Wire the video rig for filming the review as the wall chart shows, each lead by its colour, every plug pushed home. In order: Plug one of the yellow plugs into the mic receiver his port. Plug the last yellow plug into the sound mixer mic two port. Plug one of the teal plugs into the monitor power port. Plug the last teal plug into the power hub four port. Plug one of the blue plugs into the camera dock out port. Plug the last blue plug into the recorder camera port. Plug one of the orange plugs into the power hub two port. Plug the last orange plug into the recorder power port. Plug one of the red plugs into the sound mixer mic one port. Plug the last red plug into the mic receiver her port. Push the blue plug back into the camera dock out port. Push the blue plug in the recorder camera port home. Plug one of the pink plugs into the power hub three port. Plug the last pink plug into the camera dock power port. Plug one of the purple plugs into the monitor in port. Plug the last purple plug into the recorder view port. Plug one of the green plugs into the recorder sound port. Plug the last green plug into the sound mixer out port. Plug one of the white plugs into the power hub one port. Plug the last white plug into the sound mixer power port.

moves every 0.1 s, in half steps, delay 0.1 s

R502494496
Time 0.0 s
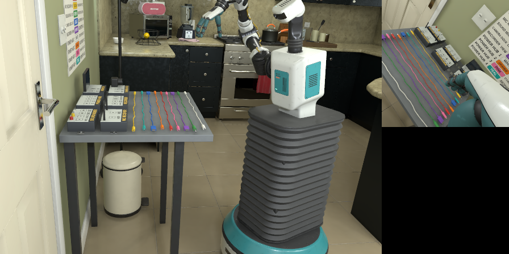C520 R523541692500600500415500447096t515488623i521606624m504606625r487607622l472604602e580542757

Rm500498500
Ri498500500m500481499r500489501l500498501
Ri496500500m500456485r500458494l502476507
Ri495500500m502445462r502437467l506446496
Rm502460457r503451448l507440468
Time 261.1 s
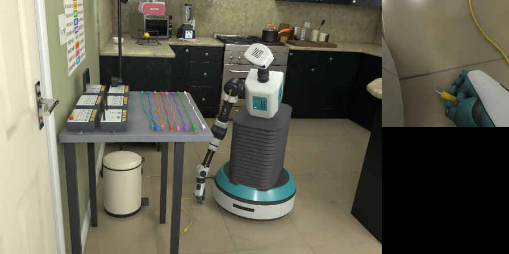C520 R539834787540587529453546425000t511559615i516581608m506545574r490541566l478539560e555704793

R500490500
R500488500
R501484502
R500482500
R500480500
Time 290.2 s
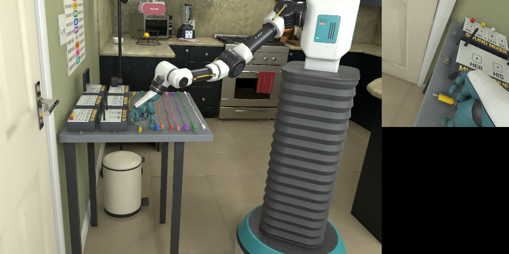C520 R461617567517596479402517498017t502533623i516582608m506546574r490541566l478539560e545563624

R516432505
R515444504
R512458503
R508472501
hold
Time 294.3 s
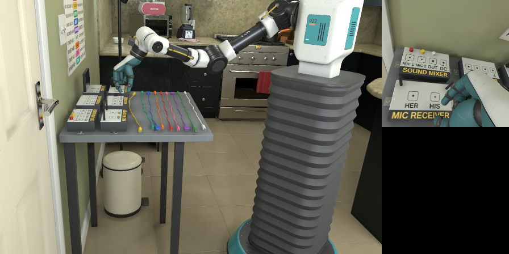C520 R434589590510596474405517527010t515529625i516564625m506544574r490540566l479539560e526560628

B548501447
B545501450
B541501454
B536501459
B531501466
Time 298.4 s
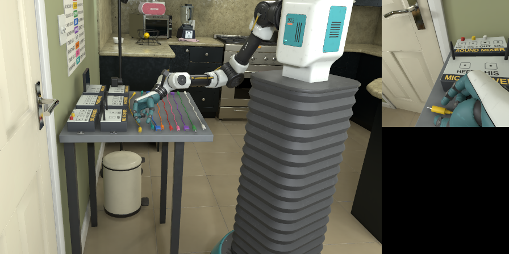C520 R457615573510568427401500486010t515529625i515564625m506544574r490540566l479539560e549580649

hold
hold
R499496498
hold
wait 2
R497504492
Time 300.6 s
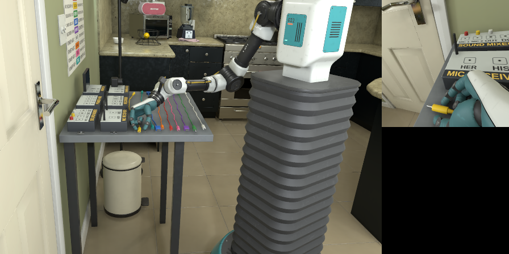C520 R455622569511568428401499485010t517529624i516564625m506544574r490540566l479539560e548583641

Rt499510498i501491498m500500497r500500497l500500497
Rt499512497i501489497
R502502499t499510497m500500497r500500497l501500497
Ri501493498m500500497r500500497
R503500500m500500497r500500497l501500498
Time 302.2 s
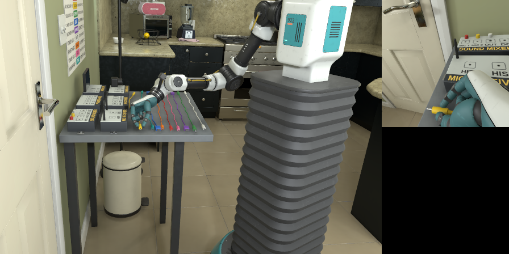C520 R455618570511568428401500485001t515536624i516558625m507544566r490542558l479541553e547582643

R493446498496494511500
R485430496493486518500
R478436497488480521500t500504499
R469454496485478526500
R465480497483478528500t501505499i501496499
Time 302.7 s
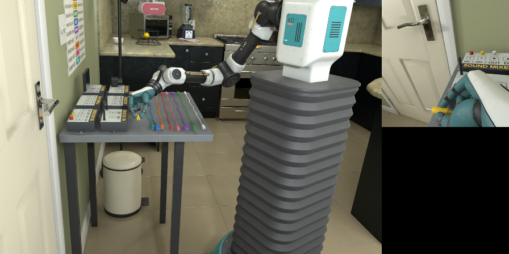C520 R452607569510566426403489477000t515536624i516558625m507544566r490542558l479541553e543578647

R466498495485478526500
R469506496488480524500i501495498
R478514497490484520500t500506498i501493498m500500499r500500499
R485518496492488516500t500508497i501492497m500500498r500501498l500501499
R493512498t500509497i501491497
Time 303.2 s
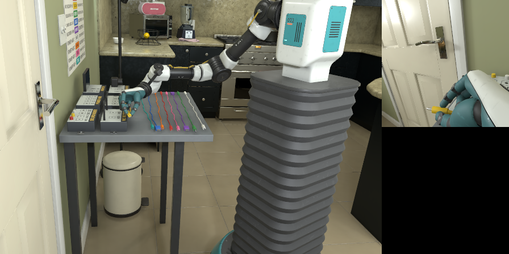C520 R444607568511559420413466464000t516536624i516558625m507544565r490542558l479541553e533573645

Rt500505499i500495499l500501499
R503496500501500502500t500503499i500497499
Rt500501500i500499500m500500501r500500501l501499500
Rt500500502i500500502m499499511r500497509l501497508
R503498498i500501502
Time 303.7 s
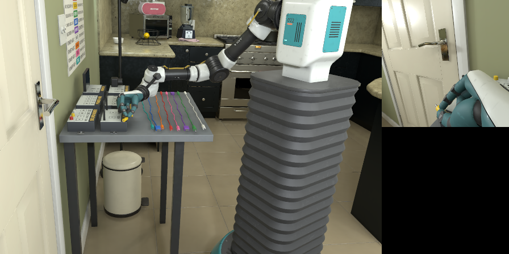C520 R443609568510558419416462462000t515540623i517554624m507544565r490542558l478541552e531573643

Rt500502501i500498501
Rt500502499i500497499m500501502
Rt500508497i501491497m500500499r500501499l500500499
R502488499t501508497i502491497m501500498
R503466500500506497500t500502499i500498499
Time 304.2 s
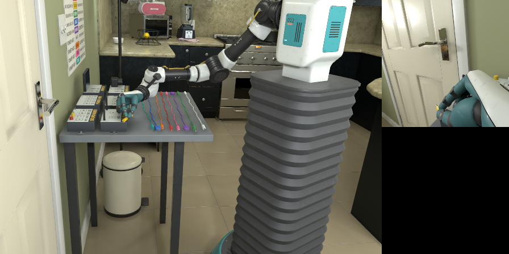C520 R443609568510558419416462462000t515541624i516552625m506543574r490540565l479539559e531573643

R503442500502512493500t500493500i499507500m500500501r500500501l500500501
R506426498503518488500t500488500i498512500
R508422497505524484500
R508436497506530481500r500500501
R506456495506534481500
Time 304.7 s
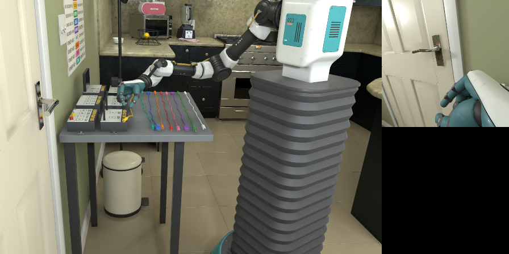C520 R443595568505560420408471473008t515530624i515563625m506543574r490541566l478539559e536573649

R505478494507534480500
R505492496507534480500i500501500
R505502496506536478500
R505514496506536478500
R505536496506532481500
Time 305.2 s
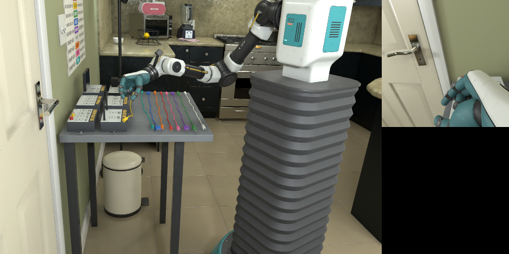C520 R443591568494564423401487497010t515529624i515564625m506543574r490540566l478539560e541579644

R503558498505526484500
R503564498504518489500
R503550498502512493500
R503528498502506496500
hold
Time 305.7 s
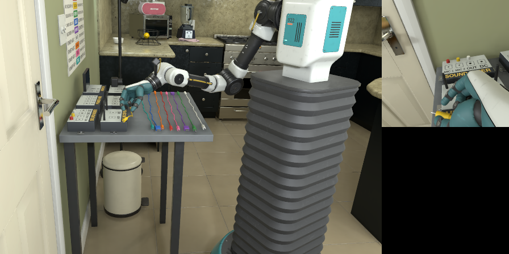C520 R444603568487568428401499517010t515529624i515564625m506543574r490540566l478539560e547585633

hold
hold
R495508496
R490518493
R490522493
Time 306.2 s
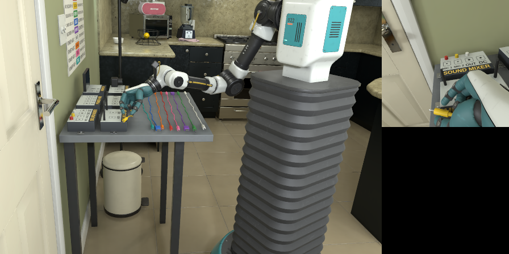C520 R443606568487568428402500518010t515529624i515564625m506543574r490540566l478539560e547586632

R494516495
R498512497
R500510497
R503508498
R504508499
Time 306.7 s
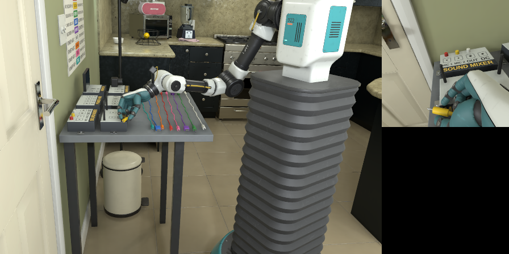C520 R441611567487568428402500518010t515529624i515564625m506543574r490540566l478539560e546586629

hold
R503502500
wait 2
Rt500504500i500496500
hold
Rt500504500i500495500
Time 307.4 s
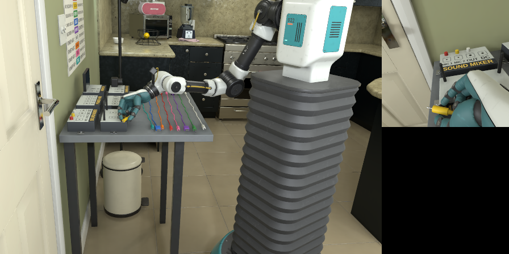C520 R441611567487568428402499518007t515531624i516563626m506543574r490540566l478539560e547586629

Rt500503501i500494500
Rt500503501i500494500
Rt500504500i501493499
Rt500502499
Rt500506498i501492498m500500499r500500499
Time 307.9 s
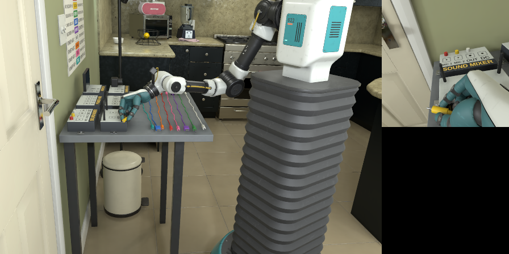C520 R441611567487568428402499518001t515535625i516558626m506543574r490540566l478539560e547586629

Rt501511496i502488496m500500497r500500497l501500498
Rt501515495i502486494
Rm500500497r500500497l501501497
Rm500500497r500500497
R502500499t501513496m500500497r500500497l501500498
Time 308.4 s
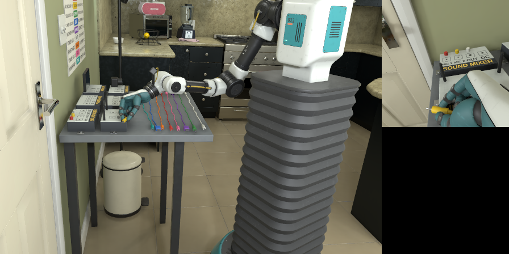C520 R441611567487568428402500518000t515536624i517557625m506543571r490540563l479540557e547586629

R502496499m500500497r500500497l500500498
R502490499
R502486499m500500497r500501497l500500498
R502482499t501510497i501491497m500500497l500501498
R503480500t501506498i500494498m500500497
R502480499m500501499r500501499
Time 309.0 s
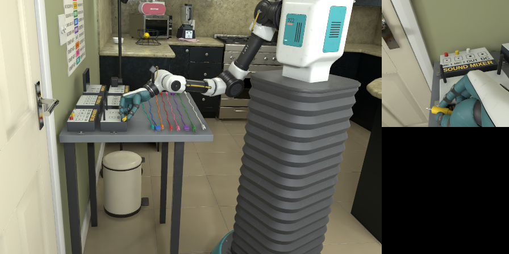C520 R441610567487568428402500518000t515536624i516557625m506544566r490541558l479540553e546586629

Rr500501500
R503494498m500500501
hold
hold
R501472502501496504500
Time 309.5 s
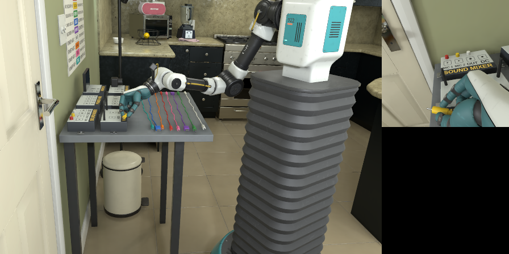C520 R442608567487568428402500518001t515535624i516557626m506544565r490542558l479541553e546586630

R501448502500490507500
R500424507497482512500
R502422509496474515500
R501436512496468518500t502508498i501493498r500500501l500500501
R501458512496466521500t502507498
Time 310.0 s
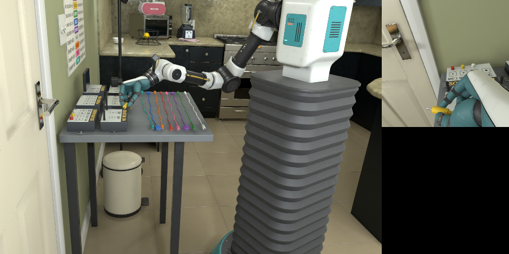C520 R442596568490567426401493507001t515535624i516557626m506544565r490542558l479541553e542582638

R500480513496466521500t501508498i501492498
R501492514496466521500t501509497i502490497m500500499r499500499l500500499
R501496514496466521500t501510497i502489496m500501498r499501498l500501498
R499502516496466521500t501512497i502488496
R498518514494468519500t502513496i502487495r500501498
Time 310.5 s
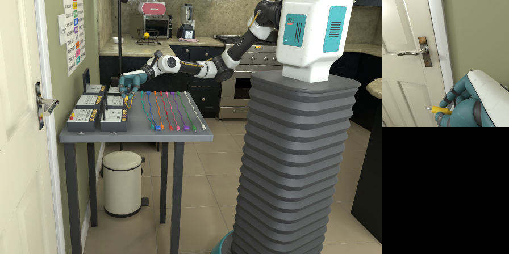C520 R442591571502563422406474476000t515535624i516557626m506545564r490542557l478541552e535570652

R500536513494470519500t502514495m500500499
R503558508495478514500
R502568503499488508500
R503564498500496503500t501513496
R503550498t501509498i501490497l500500499
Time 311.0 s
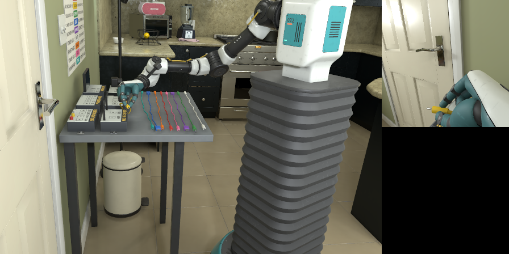C520 R441604574509561421416462461000t516536624i516557626m506545563r490543556l478542551e531570648

R503526498t501506498i501494498l501500500
Rt500506498i501493498m500500501r500500501l501500501
Rm500499502r500499502l501499502
R503496500
hold
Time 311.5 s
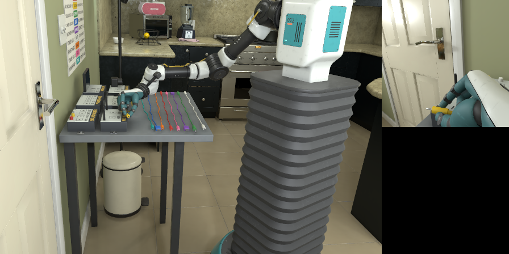C520 R442609574509561421416462461001t515535624i516557626m506545564r490543557l478541552e531571646

hold
R499500498501502502500
R499502498503502500500
R498504497503504500500
R500504497
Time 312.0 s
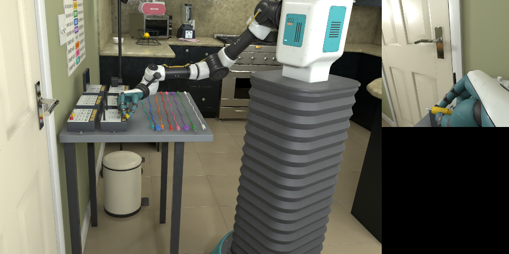C520 R441610574508562422416463461000t515535624i516557626m506544565r490542558l479541553e531571646

R500504497
R502502499
R502500499
hold
hold
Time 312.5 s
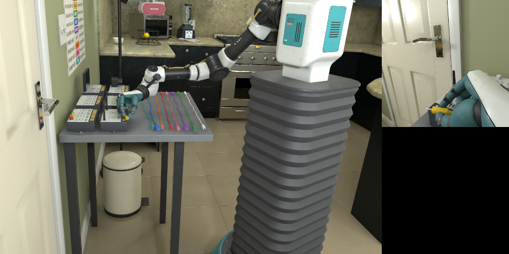C520 R441611574507562422415462462000t515535624i516557626m506544565r490542558l479541553e531572645

Rm500500501r500500501
Rt501505499i501494498m500500502r500500502l500500502
Rt500501500i500499499m500500504l501498503
Rt500498500i499502500m500500504r500497504l500499505
Ri499503500m500498505r500498504l500499504
Ri499503500m500498504r500498504l500500504
Rt500499500m500499503r500500502
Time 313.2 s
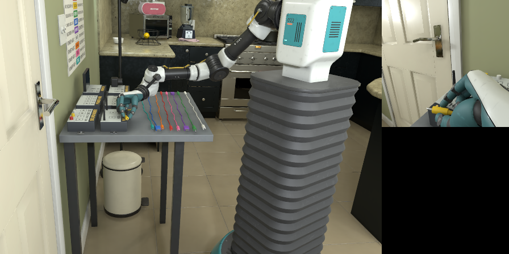C520 R441611574507562422415462462003t515534624i516560626m506543570r490540563l478539558e531572645

Ri500501500m500501502r500500502
Rr500501501
Rm500501501r500501501
R502498499i500499500
R500500497
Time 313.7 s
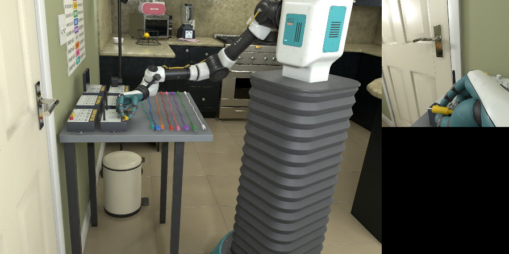C520 R441611574507562422415462462004t515533624i516561626m507543574r490540566l478539560e531572645

R500502497
hold
hold
hold
hold
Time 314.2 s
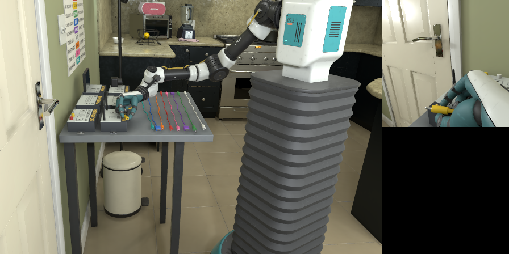C520 R440612574507562422415462462004t515533624i516561626m507543574r490540566l479539560e531572644

Rt500502500i500496500
Rt500505500i501494500
R502498499i501493500
Rt501507498i502491497l500500499
Rt502519494i504479492m500500497r500500498l500500497
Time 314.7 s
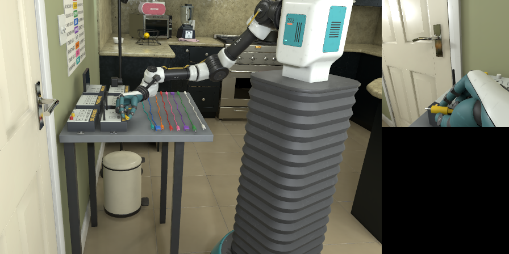C520 R440612574507562422415462462002t515534625i516558627m507543574r490540566l479539560e531572644

Rt503528488i505471486r500500497l501500497
Rt503530487i503470485m500500497r500500497
Rm500500497r500500497l501501498
R502498499i504471486m500500497r500500497l501500498
Rm500500497r500500497l500500498
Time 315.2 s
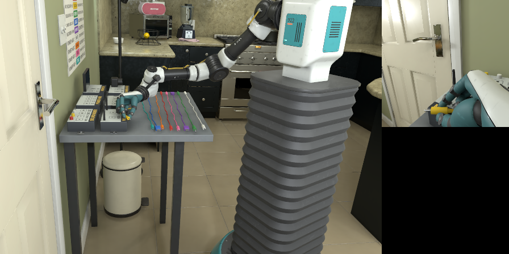C520 R440612573507562422415462462000t513535625i517555626m507543570r490540562l479540556e531572644

Rm500500497r500500497l500500498
R502496499
Rm500500497r500501497l500501498
R502492499
R502488499
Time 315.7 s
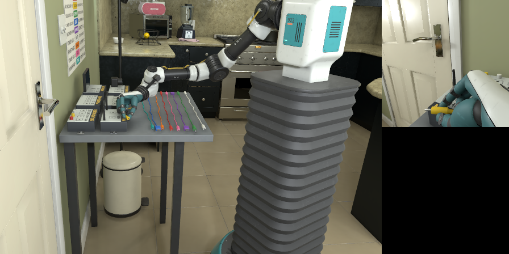C520 R440612574507562422415462462000t513535625i516556626m507543566r490540558l479540553e531572644

R502488499m500501498r499501499l500501498
hold
hold
Rr500502499
hold
R503492498501502502500
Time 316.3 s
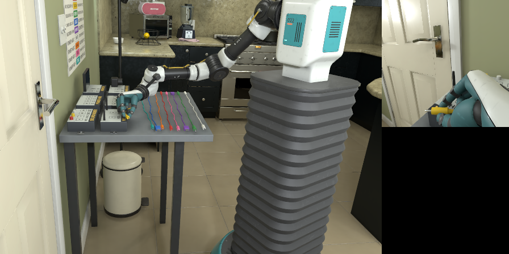C520 R440611574507562422415463462000t512535625i516555626m507545563r490543556l478542551e531572645

R503478500506502501500
R504462502510504503500
R502444503516506505500
R501434502523508508500
R497424500530510507500
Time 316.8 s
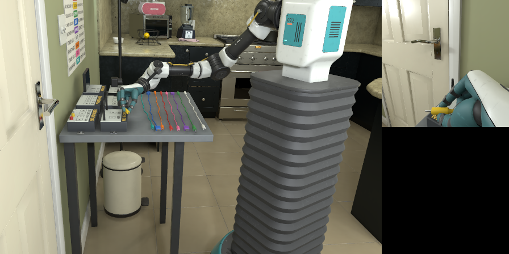C520 R440604574503569427415464462000t512535624i516555626m507545563r490543556l478542551e533571649

R494426499534512509500
R494440502536514511500
R491458504536514511500
R489474506536514511500
R486484505537512512500
